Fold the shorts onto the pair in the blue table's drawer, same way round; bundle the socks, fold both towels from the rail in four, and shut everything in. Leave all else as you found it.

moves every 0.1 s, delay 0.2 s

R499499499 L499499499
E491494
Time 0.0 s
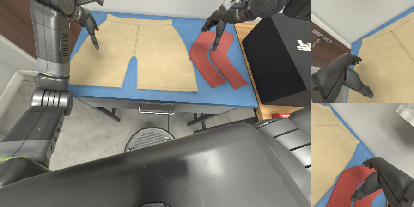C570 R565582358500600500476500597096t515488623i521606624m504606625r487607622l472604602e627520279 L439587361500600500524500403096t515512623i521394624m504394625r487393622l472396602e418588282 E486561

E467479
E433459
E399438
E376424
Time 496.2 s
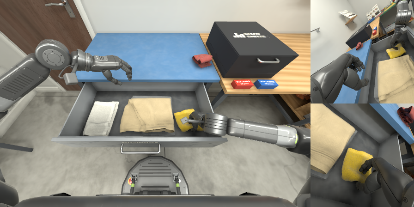C557 R554640304498598482512518598034t515522624i524572625m506571625r490540566l478539559e628577263 L469582334528595513415531458031t515476624i521431625m504430625r488429621l472428609e378565270 E500548

R500480497t500499500
R500478498
R500478500t500497500i500503500m500502500
R500479511t500492500i500508500m500507500
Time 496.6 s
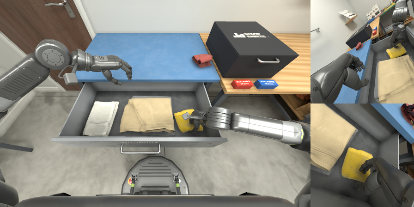C557 R554635302497597475511525596036t515522624i524573625m506573625r490540566l479539559e628575264 L469582334528595513415531458031t515476624i521431625m504430625r488429621l472428609e378565270 E500548

R500481522501499500500m500507500
R500482528502499500500
R500481528502499500500
R501482527502499500500e495491512
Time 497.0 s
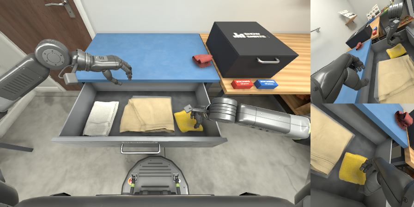C557 R554626306497597476511525596048t515515624i524579625m506579625r490540566l479539559e628572267 L469582334528595513415531458031t515476624i521431625m504430625r488429621l472428609e378565270 E500548

R501481528502498499500
R501482528502498499500
R500482526502499500500
R500489516
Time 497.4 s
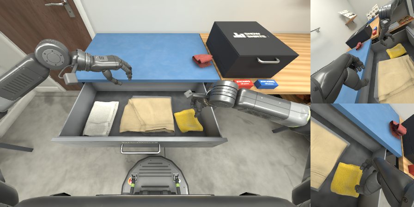C557 R554619319498598478509522597051t515514624i524580625m506580625r490540566l479539559e625569272 L469582334528595513415531458031t515476624i521431625m504430625r488429621l472428609e378565270 E500548

hold
hold
R500499499
hold
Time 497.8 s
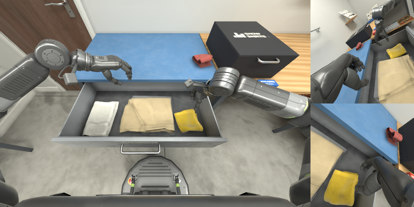C557 R554614326498598479508521597051t515514624i524580625m506580625r490540566l479539559e624567275 L469582334528595513415531458031t515476624i521431625m504430625r488429621l472428609e378565270 E500548

R500499499t500494501i500508499m500503500r500500501
Rt499477499i500524496m500516499r499499512l500499507
Rt499464492i498535490m499531494r497523541l499506529
Rt500463485i497539483m498538488r495565545l494539544
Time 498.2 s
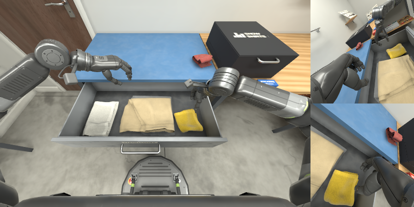C557 R554614326498598480508521598059t515510625i524585625m506582625r490540567l479539560e624568275 L469582334528595513415531458031t515476624i521431625m504430625r488429621l472428609e378565270 E500548

Rt499473485m498533485r498588521l491579521
Rt501485488i499513491l490576495
Rm499509494r502530489l496543482
Rr501509495l500514487
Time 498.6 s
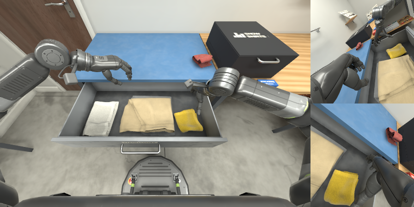C557 R554614326498598480508521598096t514468611i521628609m504625612r486614613l472597603e624568275 L469582334528595513415531458031t515476624i521431625m504430625r488429621l472428609e378565270 E500548

R501496500t500502502i500497503m500497503r500499502l503499501
R502485506502504501500t500504504i500495504m500495504r500496504l502497503
R504473512504509501500t500504504i500495504m500495504r500495504
R504467514505510501500t500505504i500495504m500496504r500496503
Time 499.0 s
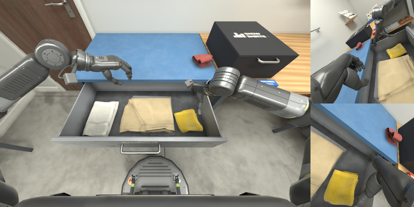C557 R555614326498598480508521598096t515464607i521629608m504629609r488630606l471621588e624567275 L469582334528595513415531458031t515476624i521431625m504430625r488429621l472428609e378565270 E500548

R504466514505510501500t500502501i500501500m500499500
R504465514505511501500t500504502i500498501m500498500
R505467516505511501500i500496503m500496503r500497503l500500501e495486510
R507474525506513501500t500507505i500490508m500491508r500491507l500495505
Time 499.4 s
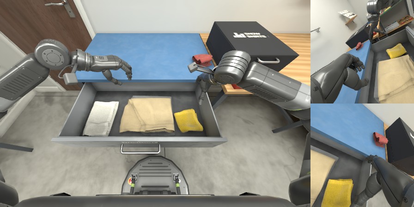C557 R556600333494599487523514596096t515470612i521624612m504624614r488624610l472617592e623564277 L469582334528595513415531458031t515476624i521431625m504430625r488429621l472428609e378565270 E500548

R509480534506515500500t500509506i500491507m500491507r500495504
R510484538506515500500t500503503i500499500m500500499r500496503l500497503
R510485539506515500500t500495497i500497501m500498501r500497502l500499501
R510484539506516500500t500498499l500499501
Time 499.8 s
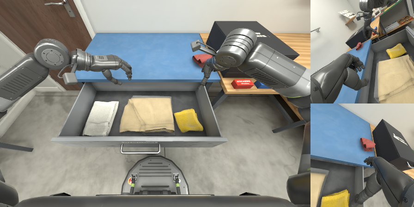C557 R559589345491600497542507591096t515478618i521615619m504615620r488617616l472613596e619559282 L469582334528595513415531458031t515476624i521431625m504430625r488429621l472428609e378564270 E500548

R510484538506516500500t500502501
R510484538506516500500e481490517
R510487539506516500500t500505502i500498501m500498501r500498501l500498501
R510493537505514500500t500502501i500501500m500499500
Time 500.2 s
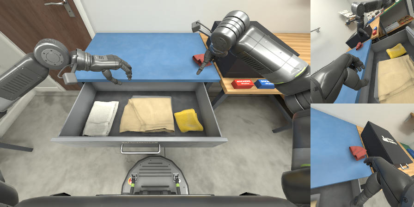C557 R564583363491599507562500579096t515477617i521613619m504614621r488614618l472612597e612558290 L469582334528595513415531458031t515476624i521431625m504430625r488429621l472428609e378564270 E500548

R510502533503512500500t500505502i500498501m500498501
R511506533502511500500t500501501i500501500m500501500
R510506533502511501500t500505501i500497501m500497501
R510506533502511501500t501500500i500499500m500499500
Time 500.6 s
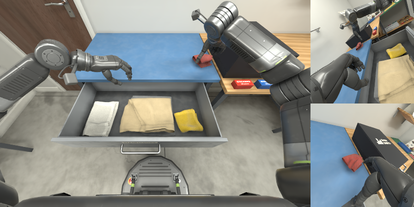C557 R568582379493599514576497564096t515482619i521612620m504613622r488612619l472610598e603555297 L469582334528595513415531458031t515476624i521431625m504430625r488429621l472428609e378564270 E500548

R510506533503511501500t500499500i500499501
R510506533503511500500m500501500
R510505530502510500500
R506503518501506500500
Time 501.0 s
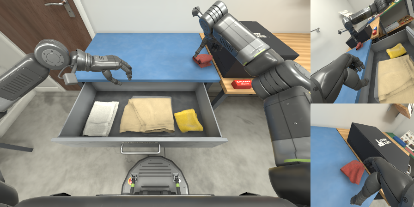C557 R572585394494598517586497551096t515482620i521612621m504612622r488612619l472610598e592555303 L469582334528595513415531458031t515476624i521431625m504430625r488429621l472428609e378564269 E500548

R502500506
hold
R501499498501500500500
hold
